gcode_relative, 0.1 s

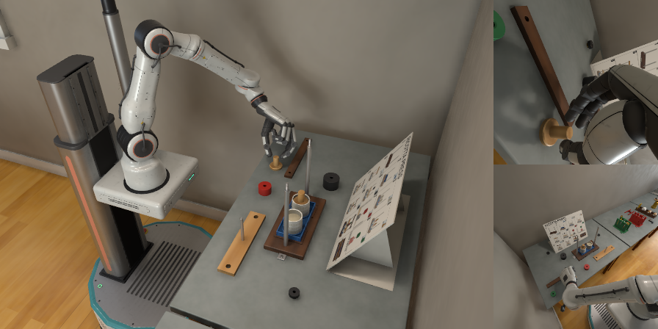R 479 268 62, 9 -54 -84, 99 16 0, 30, tips 21 41 176, 34 91 178, 9 92 178, -14 57 94, -30 56 84. Base. Camera 914 -966 1055, -32 71 -62, 92 38 -4

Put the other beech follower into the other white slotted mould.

G91 G1 X0.3 Y-1.3 Z-4.0 A0.0 B0.0 C0.0 S29.3
M100 (thumb) 0.1 1.0 -0.5
M100 (index) 0.0 -0.9 -0.5
